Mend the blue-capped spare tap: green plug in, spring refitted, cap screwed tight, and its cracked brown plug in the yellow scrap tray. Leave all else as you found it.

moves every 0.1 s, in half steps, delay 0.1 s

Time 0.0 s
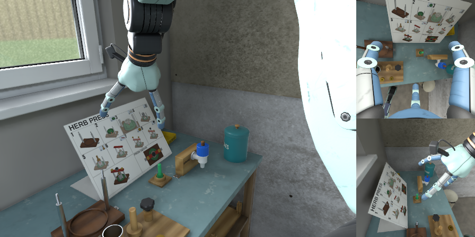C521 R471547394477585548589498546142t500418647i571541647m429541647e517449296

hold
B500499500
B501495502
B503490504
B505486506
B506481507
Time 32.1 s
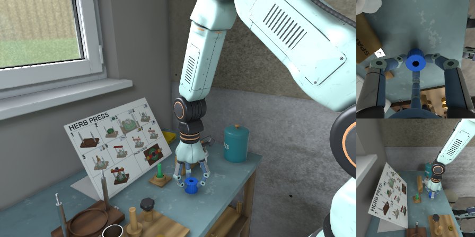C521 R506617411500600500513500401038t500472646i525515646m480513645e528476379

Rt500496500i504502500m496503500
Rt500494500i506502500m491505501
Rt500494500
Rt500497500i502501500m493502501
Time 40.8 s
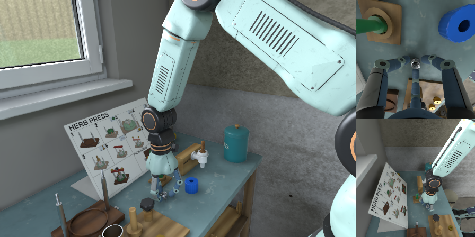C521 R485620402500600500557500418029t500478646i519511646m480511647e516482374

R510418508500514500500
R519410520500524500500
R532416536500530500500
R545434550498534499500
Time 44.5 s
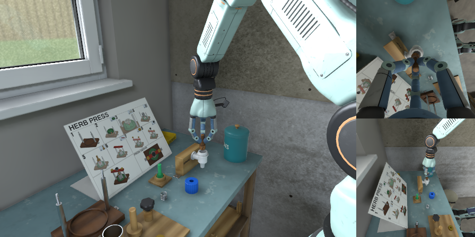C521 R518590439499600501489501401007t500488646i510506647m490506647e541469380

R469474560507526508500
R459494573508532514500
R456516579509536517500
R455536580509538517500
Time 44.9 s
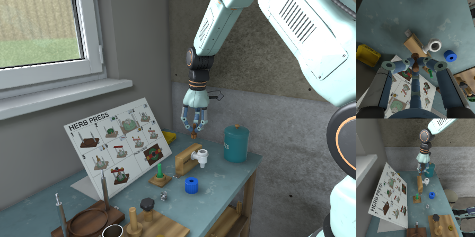C521 R511586453492599507469504405007t500488646i510506647m490506647e541471382

R455546580509536517500
R454542582508536518500
R452534586508536518500
R451526587509536521500
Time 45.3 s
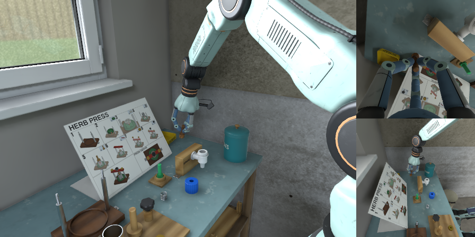C521 R501595471483597515444503417007t500488646i510506647m490506647e538485392

R450522586510536524500
R451528587510538526500
R453538584510538526500
R458544580510538526500
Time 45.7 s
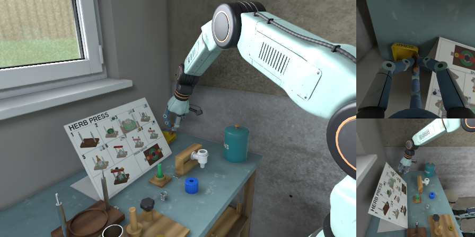C521 R490600490472592527424496436007t500488646i510506647m490506647e535500400

R461546574509538528500
R468540562506536526500
R475534545503532523500
R482528529501526519500
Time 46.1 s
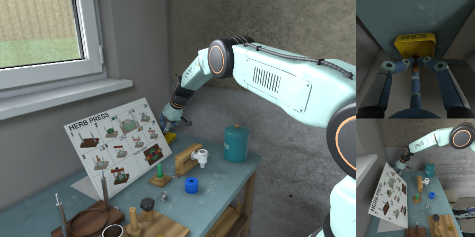C521 R482609505465585539411482458007t500488646i510506647m490506647e534519406

R489524516501520514500
R494514510500512509500
hold
R500500500502500501500
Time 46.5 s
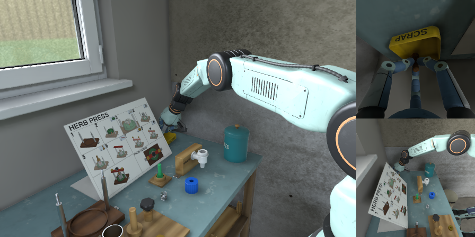C521 R479613508462582543409474469007t500488646i510506647m490506647e534528407

hold
R500500500
hold
R500504500499502502500
R499508502498506503500
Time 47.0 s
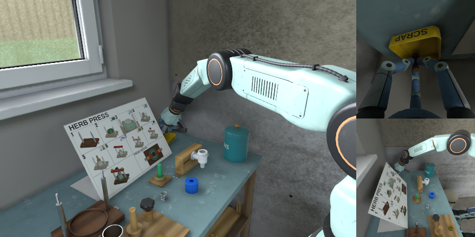C521 R479613508462582543409474469007t500488646i510506647m490506647e534527407

R499510502498506503500
R497510501498506503500
R500500500500500500500
R500498500500500500500
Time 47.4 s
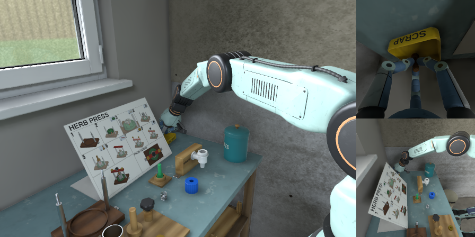C521 R479614508462581544408471473007t500488646i510506647m490506647e534529407

hold
R500500500500500500500
hold
hold
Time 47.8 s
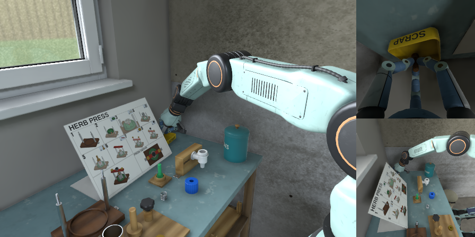C521 R479614508462581544408471473007t500488646i510506647m490506646e534528407

Rt500507497i488495494m511495494
R499500502500502500500t500503499i495498498m505498498
Rt500499500i501500500m499500500
Rt500497500i502501500m498501500
Rt500495500i504502500m496502500
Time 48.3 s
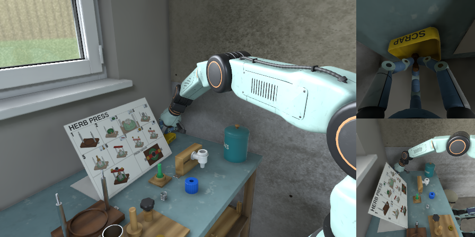C521 R479614509462581544408471474010t500487646i511506647m489506647e533529407

Rt500492500i508505500m492505500
Rt500494500i506504500m493504500
Rm496503500
Rm499501500
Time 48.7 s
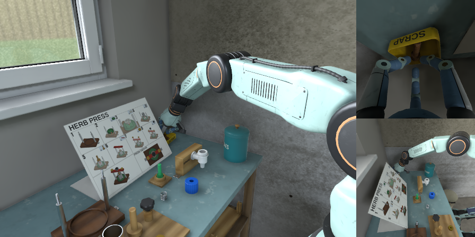C521 R479614509462581544408471474025t500479646i518510647m482510647e533529407

hold
hold
R505488496500492496500
R510472490502482488500
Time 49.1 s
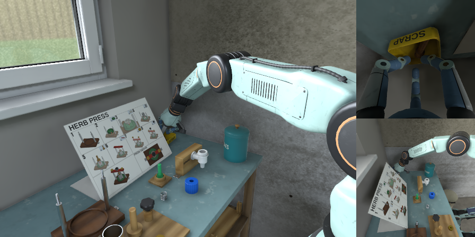C521 R479614508462581544408472473026t500479646i518511647m482511647e533529407

R516468479504472481500
R520472468501466478500
R527478456497470477500
R529484448490478481500
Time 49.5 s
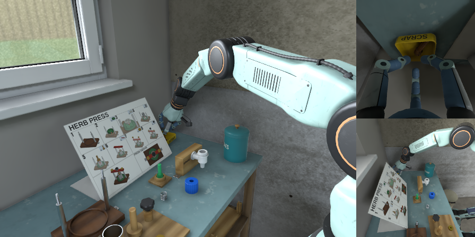C521 R483608503465586538413485454026t500479646i518511647m482511647e534520406

R526486450487488486500
R518488460488498493500
R511492476492502498500
R505498491497502498500
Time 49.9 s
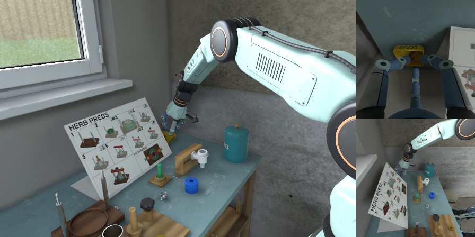C521 R488605493470591529415488449026t500479646i518511647m482511647e535509404

R501502498
hold
R499500497
R504494484494502499500
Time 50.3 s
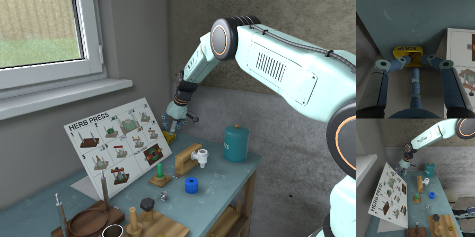C521 R489605493471591528415489449026t500479646i518511647m482511647e535508403

R511486465489506499500
R510480441485504494500
R505478421484498489500
R499484412487482486500
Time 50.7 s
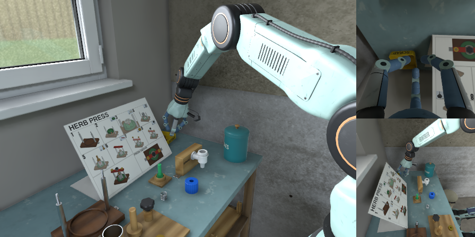C521 R491602483474594521413487452026t500479646i518511647m482511647e535501401

R491490413491466483500
R486496419495454481500
R483500428498450483500
R483502436499448486500
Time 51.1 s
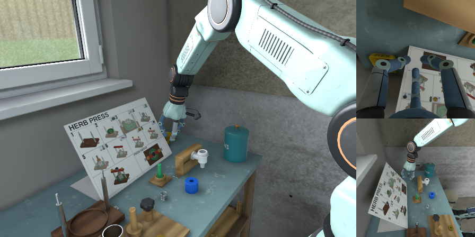C521 R489600464483598511428495431026t500479646i518511647m482511647e532491394

R484500438500448488500
R484498438500448488500
R482496437500448488500
R484496434498448487500
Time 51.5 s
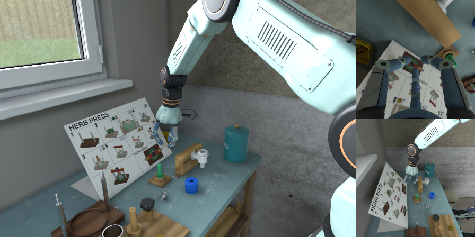C521 R486600450489599506459501409026t500479646i518511647m482511647e528486388

R485494432497448489500
R485496432499448490500
R485498437498452492500
R487500445498458492500
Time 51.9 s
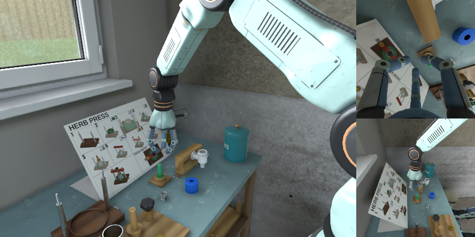C521 R483600435495600502498502400026t500479646i518511647m482511647e525481382

R490500456497464494500
R493500464498470495500
R493498471499476497500
R495498484498486499500
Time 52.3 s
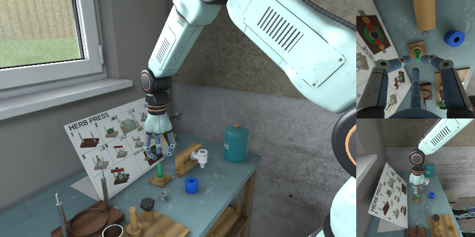C521 R481599426500600501523501403026t500479646i518511647m482511647e523478378

hold
hold
hold
R500516500t500498500i502501500m498501500
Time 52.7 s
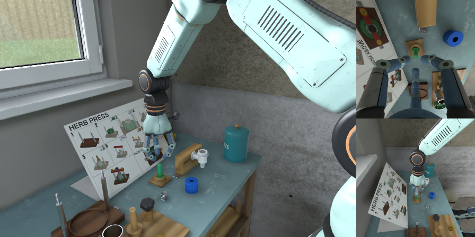C521 R480599425500600500527500404026t500479646i518511647m482511647e523478377

R499534502
R499544502i501501500
R502546501
R500540500
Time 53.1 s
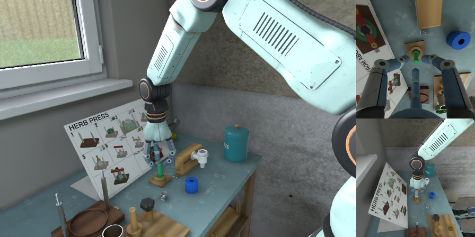C521 R480607425500600500527500404030t500477646i520511647m480512647e521482379

R500532500
R500518500
hold
hold
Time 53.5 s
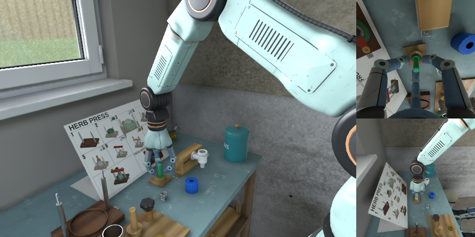C521 R480612425500600500527500404030t500477646i520512647m480512647e519486381

Rt500504500i495497500m505497500
hold
Rt500504501i495497500m505497500
Rt500504500i495497499m505497499
Rt500505500i495497500m505497500
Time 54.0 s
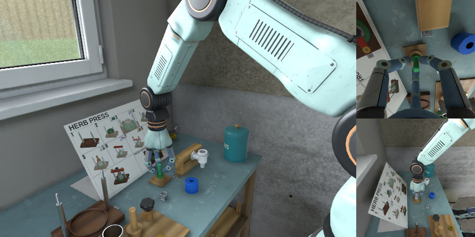C521 R480612425500600500527500404021t500481647i516509647m484509647e519486381

Rt500506500i495497500m505497500
Rt500505500i496497500m504498500
Rt500505500i499499500
Rt500501499i497498498
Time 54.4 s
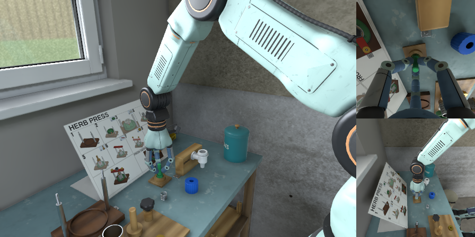C521 R480612425500600500527500404010t500487647i511506647m488507647e519486381

Rt500504498i492496496m507496496
Rt500508496i487493493m512493493
Rt500510495i486492492m514492492
R500496500
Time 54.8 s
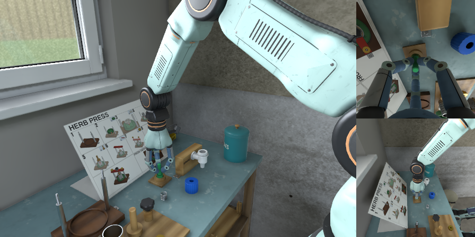C521 R480612425500600500527500404008t500488647i510506647m489506647e519486381

R500478500
R502458501500502500500
R510440503500508500500
R521428507500512500500
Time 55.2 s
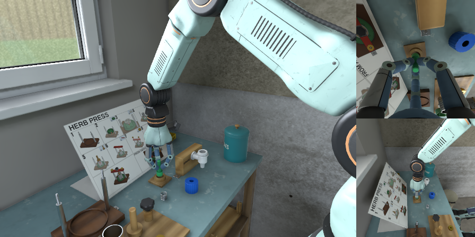C521 R481608425500600500527500404007t500488646i510506647m490506647e520483379

R542432514500516500500
R562444521499520497500
R577464527499522497500
R585478532500524500500
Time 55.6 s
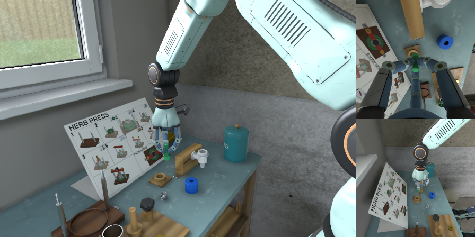C521 R489594428500600500515500401007t500488646i510506647m490506647e528473376

R588484531500524500500
R583488528500520500500
R573494525500516500500
R562500521501512498500
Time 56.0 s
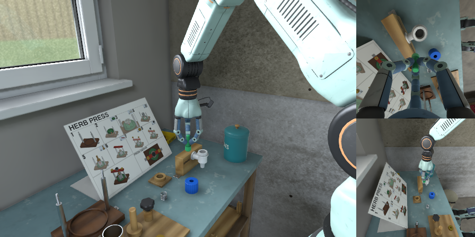C521 R508590435499600500498500400007t500488646i510506647m490506647e537469377

R544510515499510497500
R529516509
R515512506500502500500
hold
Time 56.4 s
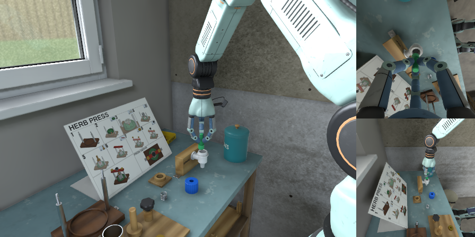C521 R518591438500600500491500400007t500488646i510506647m490506647e541469380

R500500500
hold
hold
R500502500
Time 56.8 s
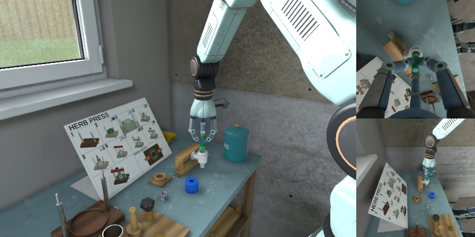C521 R519592439500600500490500400007t500488646i510506647m490506647e541469380

R500506500
R500510500
R500510500
R501512498
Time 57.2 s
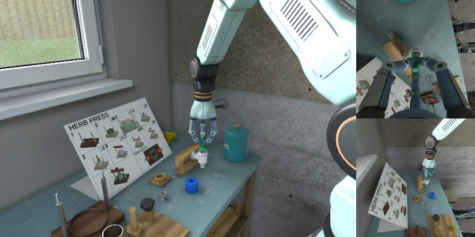C521 R519593439500600500490500400007t500488646i510506647m490506647e541470381

R501512498
R500512500
R500510500
R500510500
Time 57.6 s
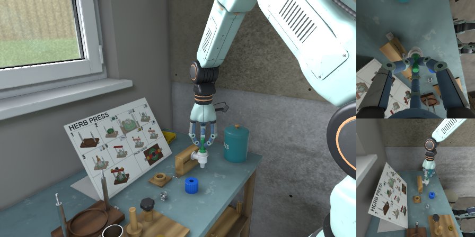C521 R519596439500600500490500400007t500488646i510506647m490506647e541471382

R500510500
R500512500
R500512500
R500512500
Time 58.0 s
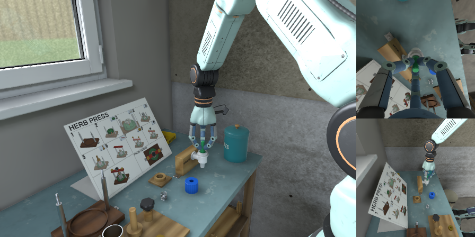C521 R519598439500600500490500400007t500488646i510506647m490506646e540472383

R500500500
R500498500
hold
hold
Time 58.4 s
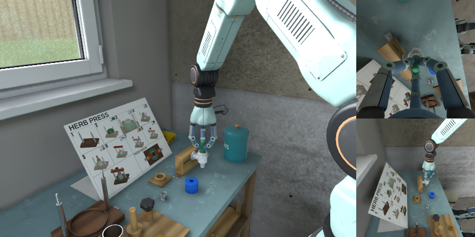C521 R519598439500600500490500400007t500488646i510506647m490506647e540472383

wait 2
Rt500505497i493496496m507497496
Rt500501500i499500500m501500500
Rt500498500i502501500m498501500
Rt500496500i503502500m497502500
Rt500491499i508505499m492505499
Rt500487500i512507500m489507500
Rt500491500i509505500m491505500
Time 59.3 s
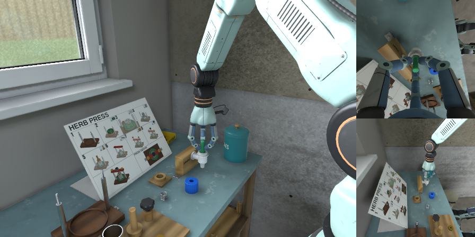C521 R519598439500600500490500400020t500481646i515509646m485509646e540472383

hold
hold
hold
R500490500
R500468500
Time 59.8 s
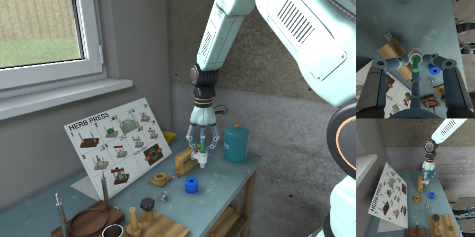C521 R519598439500600500490500400035t500474646i522513647m478513647e540472383

R497452496
R492450493500502500500
R481466480500504500500
R463486463500506500500
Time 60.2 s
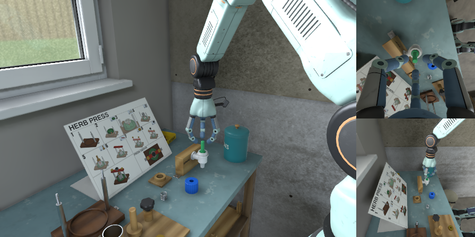C521 R518590438500600500490500401035t500474646i522513647m477513647e541468378

R446506445500510500500
R435522432498514499500
R430530424498516499500
R428532423500518500500
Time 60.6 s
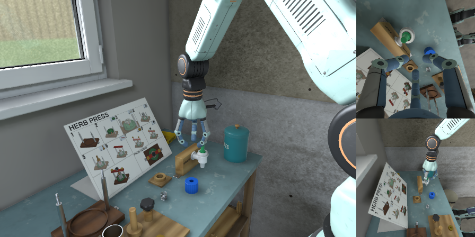C521 R508590427500600500482500402035t500474646i522513647m477513647e537466373

R427536425500518500500
R433538428500518500500
R441544437500516500500
R456550452499512502500
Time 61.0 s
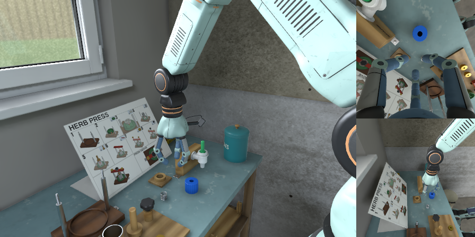C521 R492598410501600500469501405035t500474646i522513647m477513647e528468369

R470552467499508502500
R484546484499506502500
R492534493
R499516497
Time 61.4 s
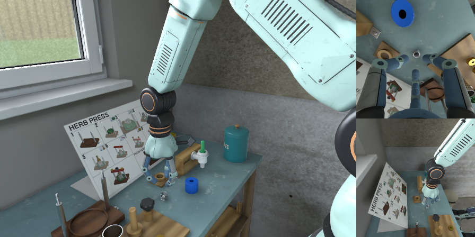C521 R485608402500600500463500407035t500474646i522513647m477513647e521474370

R500504500
hold
hold
R501522498
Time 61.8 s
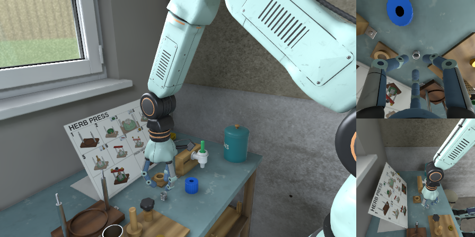C521 R485611402500600500462500407035t500474646i522513647m477513647e520475371

R501544498
R500550500
R500542500
R500524500
